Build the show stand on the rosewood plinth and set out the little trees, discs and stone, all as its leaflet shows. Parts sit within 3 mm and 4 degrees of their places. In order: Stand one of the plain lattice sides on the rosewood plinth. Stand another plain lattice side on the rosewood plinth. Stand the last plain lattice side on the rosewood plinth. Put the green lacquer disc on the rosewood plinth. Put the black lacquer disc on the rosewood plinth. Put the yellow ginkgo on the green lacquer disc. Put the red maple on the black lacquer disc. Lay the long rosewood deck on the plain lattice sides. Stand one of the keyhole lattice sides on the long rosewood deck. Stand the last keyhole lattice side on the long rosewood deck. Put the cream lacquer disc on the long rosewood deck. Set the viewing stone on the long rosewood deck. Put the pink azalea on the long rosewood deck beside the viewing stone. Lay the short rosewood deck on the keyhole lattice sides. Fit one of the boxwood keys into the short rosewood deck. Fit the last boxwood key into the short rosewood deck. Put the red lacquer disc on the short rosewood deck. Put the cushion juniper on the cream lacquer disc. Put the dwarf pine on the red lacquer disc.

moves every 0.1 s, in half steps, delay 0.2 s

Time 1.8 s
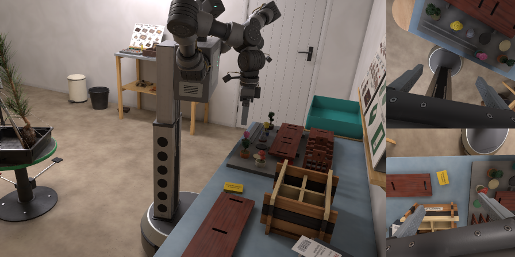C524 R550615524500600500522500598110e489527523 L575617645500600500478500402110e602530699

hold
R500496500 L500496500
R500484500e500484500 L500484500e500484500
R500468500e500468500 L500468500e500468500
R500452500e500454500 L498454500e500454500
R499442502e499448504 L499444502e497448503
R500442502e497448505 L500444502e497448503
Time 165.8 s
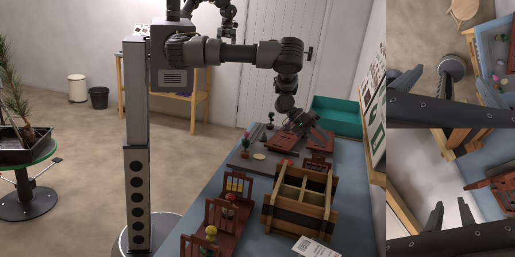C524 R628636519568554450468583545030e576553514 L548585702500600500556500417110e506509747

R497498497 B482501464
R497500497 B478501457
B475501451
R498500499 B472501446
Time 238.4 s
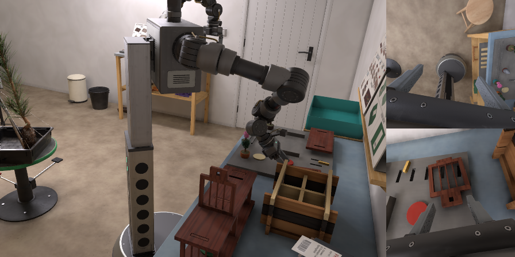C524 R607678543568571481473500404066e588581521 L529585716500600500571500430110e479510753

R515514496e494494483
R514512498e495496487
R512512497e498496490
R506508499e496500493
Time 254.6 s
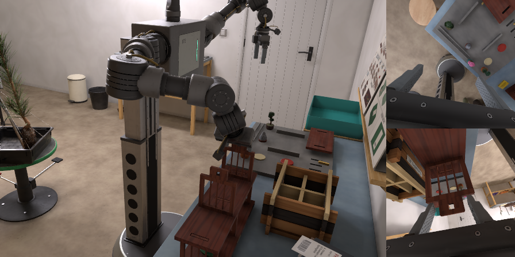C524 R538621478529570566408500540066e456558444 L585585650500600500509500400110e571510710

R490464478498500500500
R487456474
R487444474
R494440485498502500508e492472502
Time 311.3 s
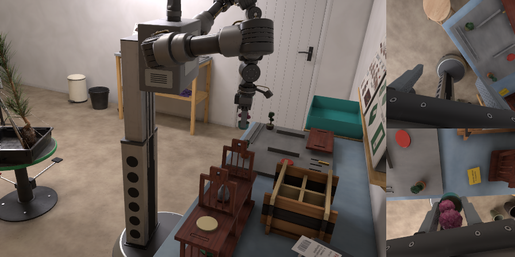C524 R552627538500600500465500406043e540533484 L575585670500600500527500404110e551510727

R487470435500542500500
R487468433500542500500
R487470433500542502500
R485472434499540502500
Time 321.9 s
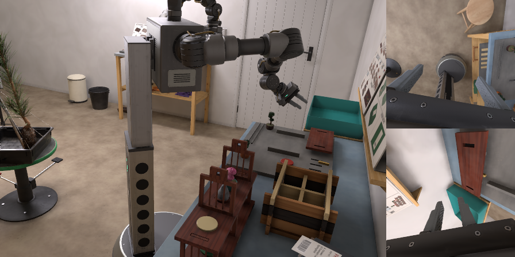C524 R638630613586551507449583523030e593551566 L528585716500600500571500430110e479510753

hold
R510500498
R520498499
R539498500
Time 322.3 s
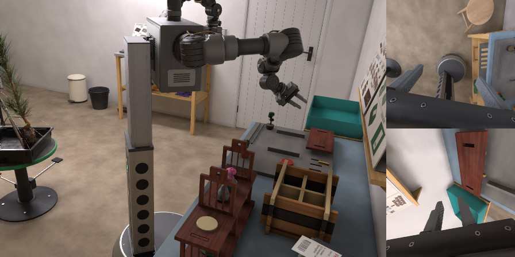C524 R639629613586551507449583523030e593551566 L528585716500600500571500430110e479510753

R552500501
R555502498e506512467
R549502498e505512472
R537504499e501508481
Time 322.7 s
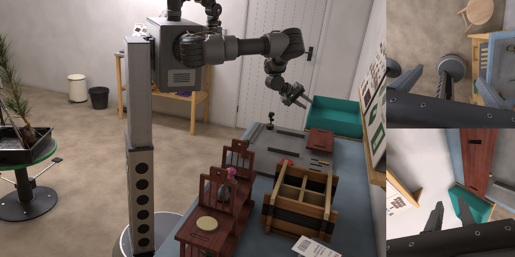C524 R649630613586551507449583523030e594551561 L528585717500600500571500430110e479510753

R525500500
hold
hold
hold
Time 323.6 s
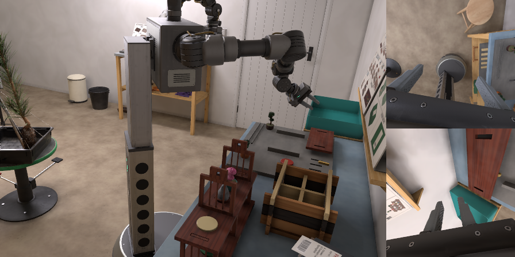C524 R653630613586551507449583523030e594553559 L528585716500600500571500430110e479510753

R495560503494500485528e499572511
R492572502494500483500e494574524
R492574502493498481500
R493570504493500481500
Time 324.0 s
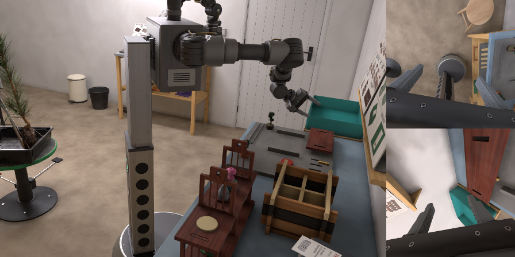C524 R652640614590544506456587520076e594565562 L528585717500600500571500430110e479510753

R492570502491500482500
R490572502491500482500
R493572504492500484500
R497570503492502485500e467570550
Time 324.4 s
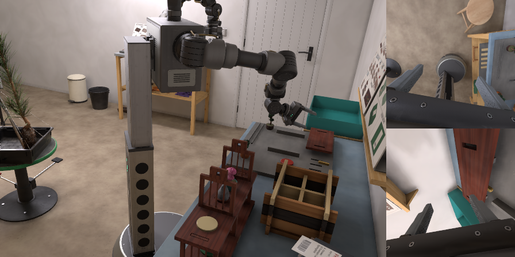C524 R651654614594533504467593515076e590578570 L528585717500600500571500430110e479510753

R504560501493502489500
R513544503496500493500
R523528500e487528507
R531518500e494518493
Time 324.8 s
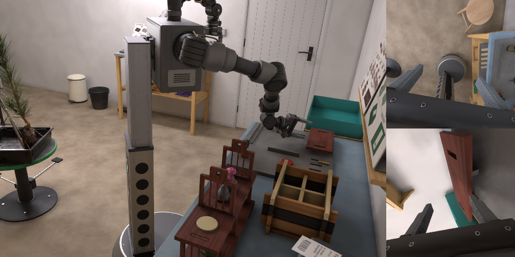C524 R651667615597524501476596511076e584590579 L528585717500600500571500430110e479510753

R532514498e497516488
R533508500e496512493
R531508498e496514493
R527506499e497512495
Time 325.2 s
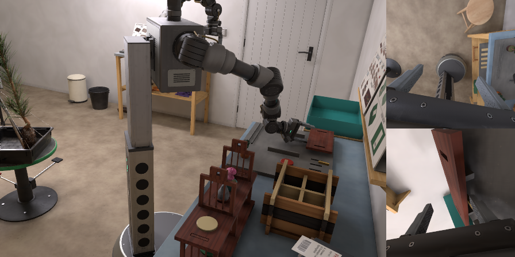C524 R658670615597523501477597511076e583594578 L528585716500600500571500430110e479510753

R521504501e495510497
R513502501
hold
hold
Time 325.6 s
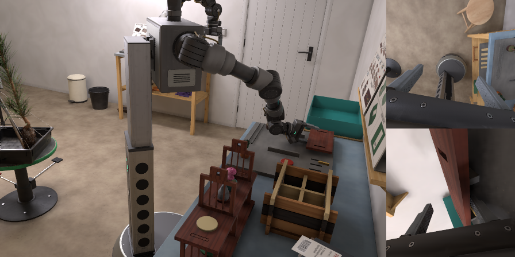C524 R662671615597523502477597511076e582597577 L528585717500600500571500430110e479510753

R500498500500500500460
R500498500500500500460
R500500500500500500460
R500500498500500500460
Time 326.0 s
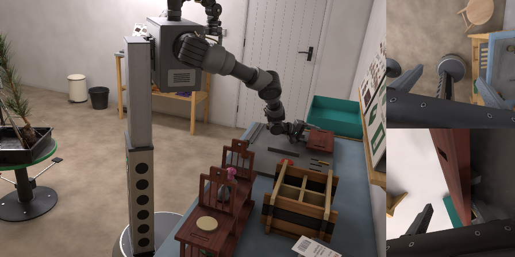C524 R662671615597523502477597511071e582596577 L528585717500600500571500430110e479510753

R501498498500500500460
R500498498500500500460
R500500500500500500471
hold
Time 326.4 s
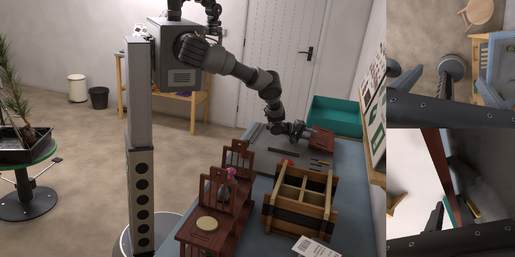C524 R662671615597523502477597511012e582596577 L528585716500600500571500430110e479510753

hold
hold
R498488500
R498476499
R499454496e527462468
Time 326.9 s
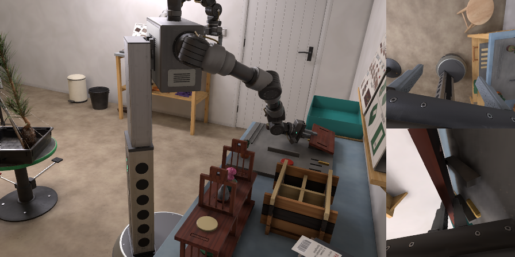C524 R662671615597524502476597511012e582596577 L528585717500600500571500430110e479510753

R495442489501496498500
R480432472501490496500
R468436455499486494500
R470450454499488494500
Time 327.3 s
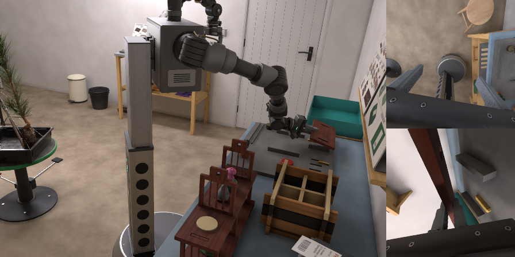C524 R660662613597523505476597510012e589586569 L529585717500600500571500430110e479510753

R479466466499492496500e516456465
R484476477499492496500e511482448
R484478479499494496500e508508428
R484480477499494496500e501524423
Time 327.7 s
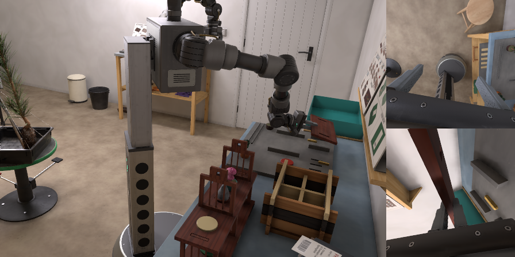C524 R655654606597522512477597507012e593576560 L528585717500600500571500430110e479510753

R482474471501494496500e497532431
R479466466501490496500e493532432
R473460459500488494500e491526434
R470452456500486492500e490520437
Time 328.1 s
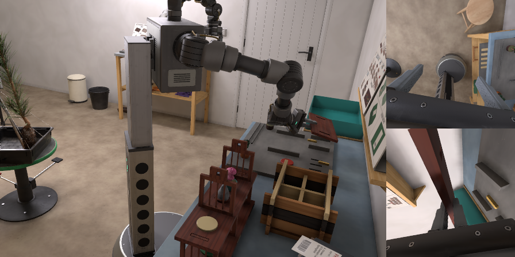C524 R652650601596521516478597506012e593581545 L529585716500600500571500430110e479510753

R462448448500484492500e488512431
R460440440500484492500e484504415
R456436435500482492500e475502395
R457434437500482492500e463504379
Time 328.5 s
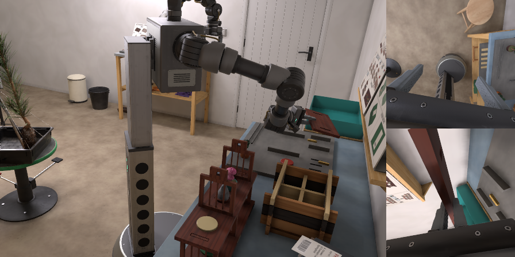C524 R645640592595518526480598503012e590582530 L529585717500600500571500430110e479510753

R455434437500482492500e451498366
R455434437502482491500e438496363
R453434438502480491500e426490364
R453436436502480491500e414484367
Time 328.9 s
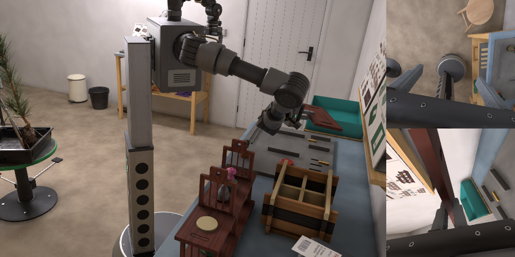C524 R635626578591514538484599501012e582581505 L529585716500600500571500430110e479510753

R451436436502480491500e403480372
R452438434502480491500e395474382
R450440434502480491500e392462392
R450440434502480491500e394454408
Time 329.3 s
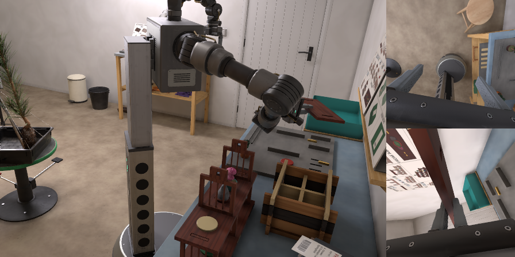C524 R627616567587511549488599499012e564577480 L529585716500600500571500430110e479510753

R448440435502480493500e386452416
R448442435502480493500
R447442431502480493500
R447446429502480493500
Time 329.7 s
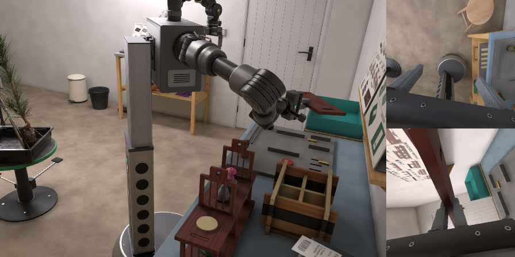C524 R618605554580507560493600499012e542568463 L529585716500600500571500430110e479510753

R444454428502478493500
R444462428502478493500
R450474432502480493500
R456482443502484493500
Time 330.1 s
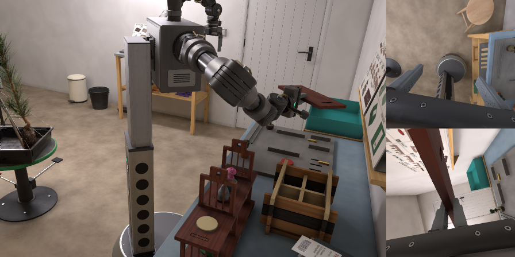C524 R606595539569503572497600499012e519561455 L528585716500600500571500430110e479510753

R469490460503490495500
R481494476503494497500
R491496490
hold
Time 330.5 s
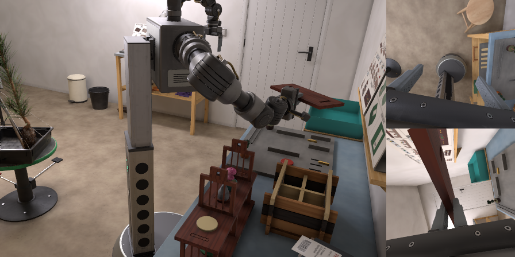C524 R600594531564500576500600500012e509558453 L528585716500600500571500430110e479510753

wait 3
B500500499
B499500493
B498500483
B497500471
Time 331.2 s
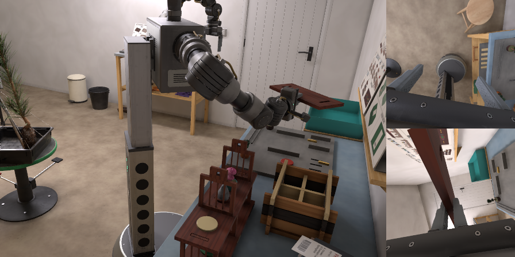C524 R600594531565500576500600500012e508558453 L529585716500600500571500430110e479510753

R497498497 L500498498 B496500460
B495500450
R497498497 B494500441
L500500498 B494500432
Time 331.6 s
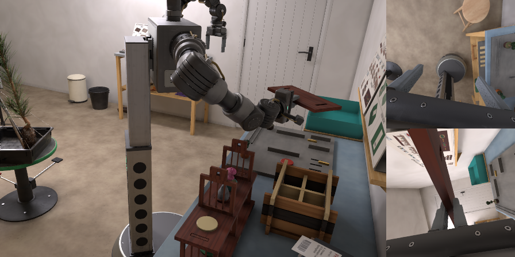C524 R590594516572500569500600500012e490558449 L539585709500600500563500423110e493510751

R498498499 B493501426
R498498499 B492501422
B492501419
B492501417
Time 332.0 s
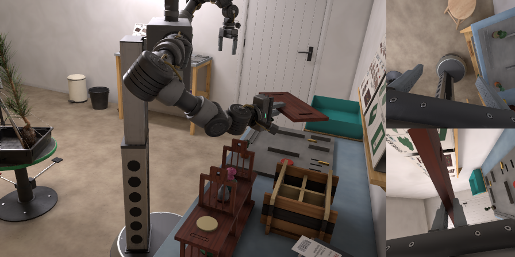C524 R566594492585500553500600500012e454558447 L556585691500600500546500411110e520510741

R498496500 B492501417
B491501418
B492501422
B493501426
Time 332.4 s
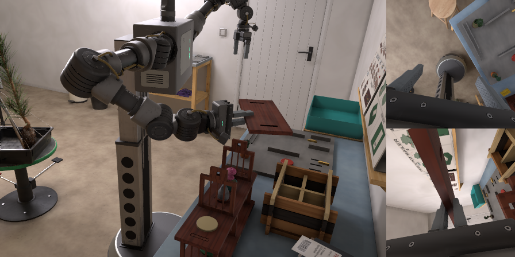C524 R537594473594500534500600500012e413557454 L569585669500600500526500404110e547510724

B493501431
B494500439
B495500446
B496500456
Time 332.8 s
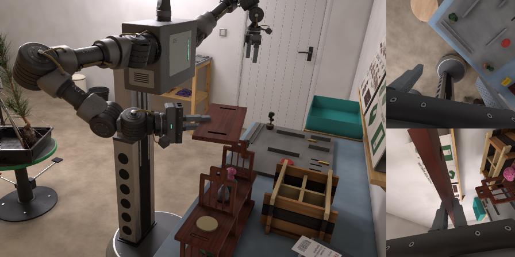C524 R501594460599500512500600500012e381557467 L577585644500600500504500400110e566510705

R503498503 B496500466
R503498503 L501500504 B498500478
R505498503 B499500489
L501500504
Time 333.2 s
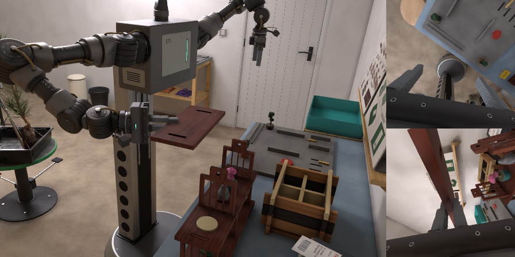C524 R486594457600500502500600500012e366557476 L579585633500600500494500400110e574510694

hold
hold
hold
L498500500
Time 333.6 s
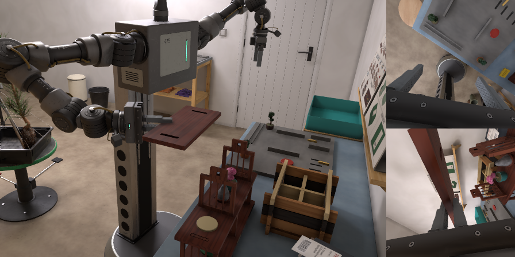C524 R485594457600500501500600500012e366558476 L579585632500600500493500400110e575510694

hold
hold
hold
R513502501
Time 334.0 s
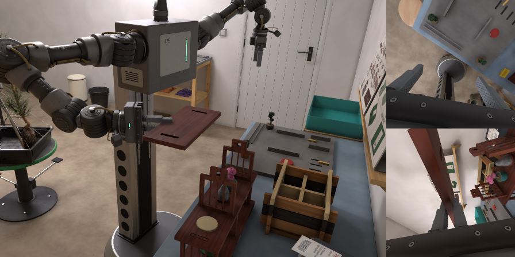C524 R485594457600500501500600500012e366558476 L579585632500600500493500400110e575510694

R527508501
R554518501
R577528501
R593538501
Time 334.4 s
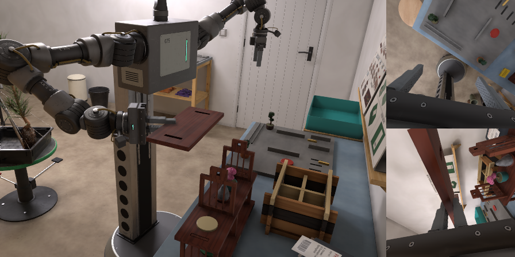C524 R491596457600500501500600500012e370559472 L579585632500600500493500400110e575510694

R598542502
R585540503
R565532504
R542524504
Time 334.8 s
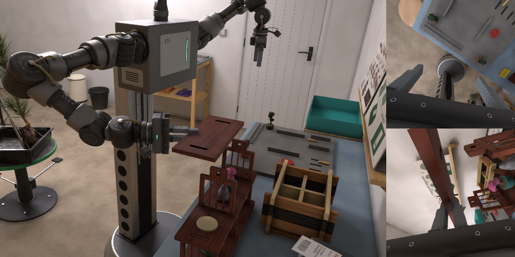C524 R509605457600500501500600500012e388565460 L579585632500600500493500400110e575510694

R525514502
R510506499
R504500501
hold
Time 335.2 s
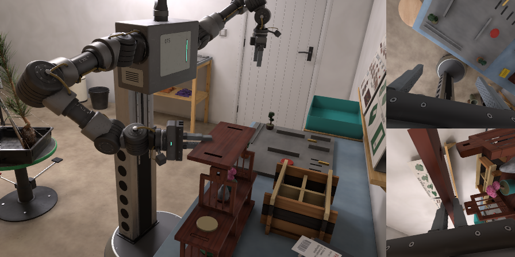C524 R514608457600500501500600500012e395568457 L579585632500600500493500400110e575510694

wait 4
R498496500
hold
hold
hold
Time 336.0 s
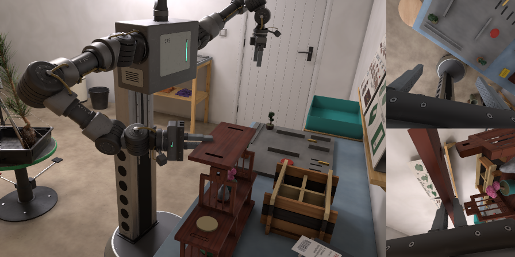C524 R514607457600500501500600500012e395568457 L579585632500600500493500400110e575510694

R508506500
R516514500
R523524500
R525526500500498498500
R516524500
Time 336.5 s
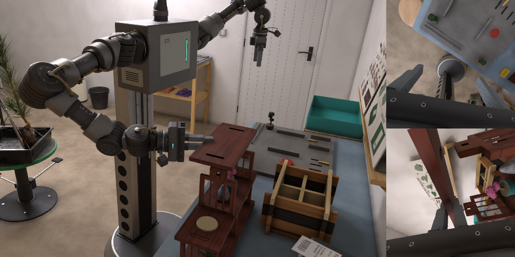C524 R516609457600500501500600500012e399570456 L579585632500600500493500400110e575510694

R506518500
R498510500
R497508503
R499506502
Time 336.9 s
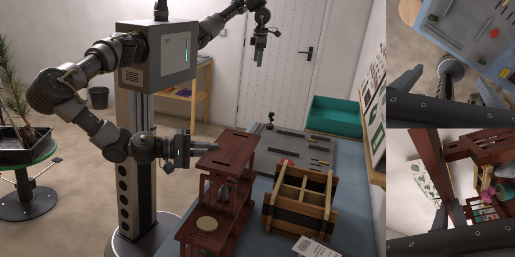C524 R519614457600500502500600500012e403573455 L579585632500600500493500400110e575510694

R500508502
R500508500
R500510500
hold
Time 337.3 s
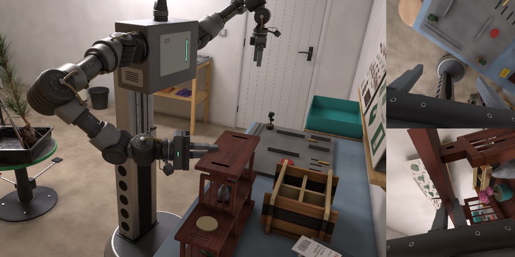C524 R519615457600499501501600498012e403573455 L579585632500600500493500400110e575510694

hold
hold
hold
R500496500
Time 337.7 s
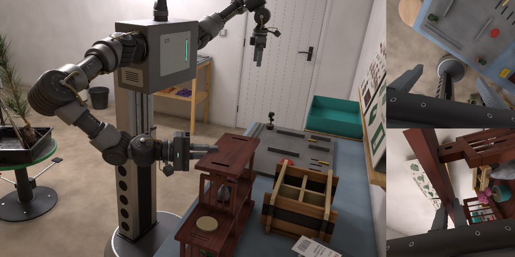C524 R519616457600499501501600498012e404574455 L579585632500600500493500400110e575510694

R500488500
R500482498
R498482500
R498484500
hold
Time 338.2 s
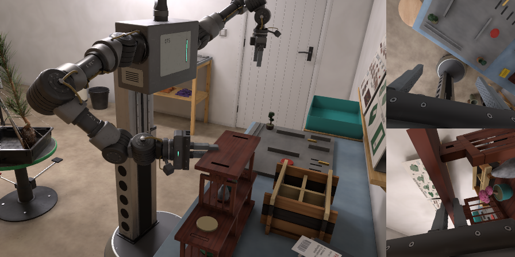C524 R519613457600500502500600500012e402572455 L579585632500600500493500400110e575510694

hold
hold
hold
R502502500
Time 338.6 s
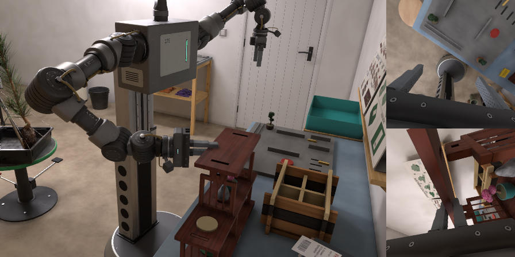C524 R519613457600500502500600500012e402572455 L579585632500600500493500400110e575510694

R503506497498502499500
R501508498
R501508498
R500506500e512502497
R500506502
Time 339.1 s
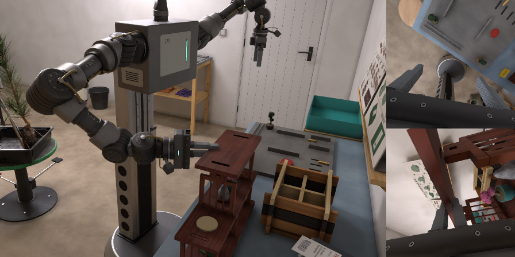C524 R519614456600500501500600499012e403573455 L579585632500600500493500400110e575510694

R500508500
R500510500
R500512500
R500514500
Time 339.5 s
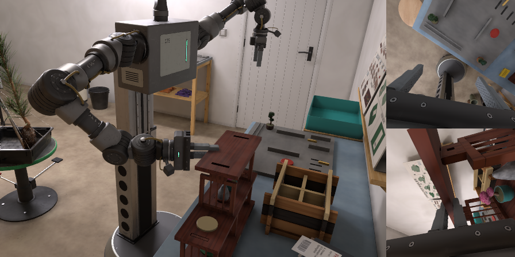C524 R519615456600498501502600499012e404573454 L579585632500600500493500400110e575510694

hold
hold
R500506500
R498498500
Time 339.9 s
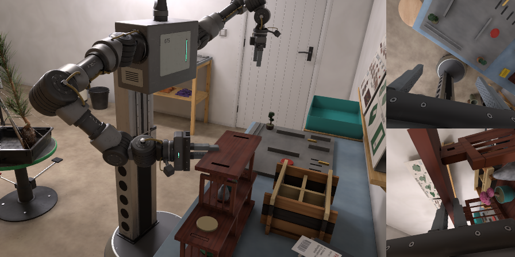C524 R519615456600497501503600499012e405574454 L579585632500600500493500400110e575510694

R498490500
R500486500
R500484500
hold
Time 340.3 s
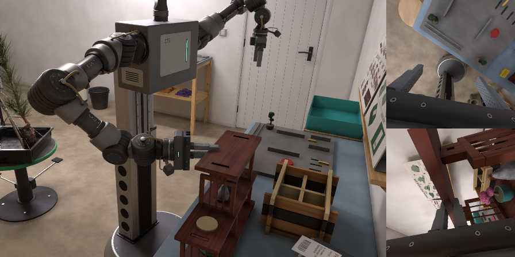C524 R519614456600500501500600499012e403572455 L579585632500600500493500400110e575510694

hold
hold
hold
hold
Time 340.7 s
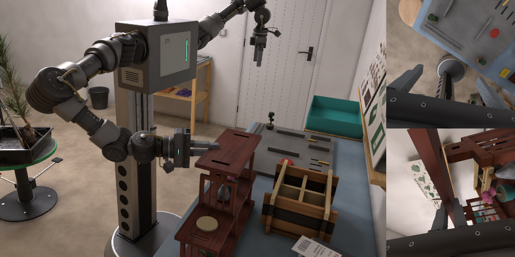C524 R519613456600500501500600499012e402572455 L579585632500600500493500400110e575510694

R500502506
R500506508
R500508508500498498500
R501506504
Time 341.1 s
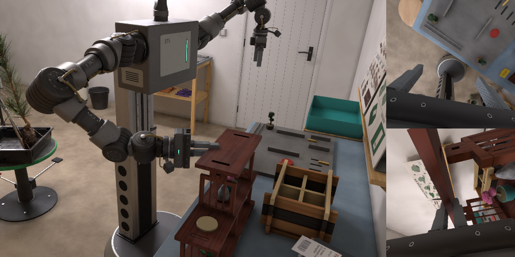C524 R519613457600500501500600499012e403572454 L579585632500600500493500400110e575510694

R500506500
R500506500501500498500
R500506500
R500508502
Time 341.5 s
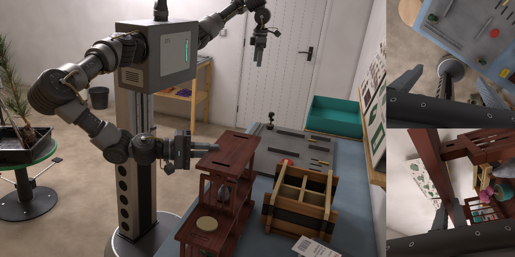C524 R519615457600499502501600499012e404573454 L579585632500600500493500400110e575510694

R500510500
R500512500
hold
hold
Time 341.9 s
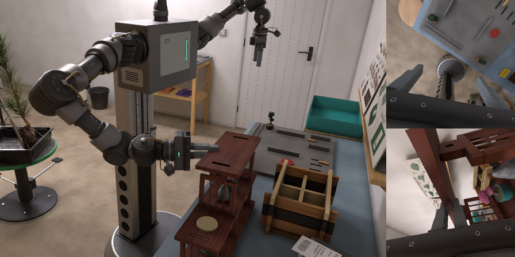C524 R519615457600499502501600498012e404574454 L579585632500600500493500400110e575510694

hold
R500494500
R500486500
R500480500
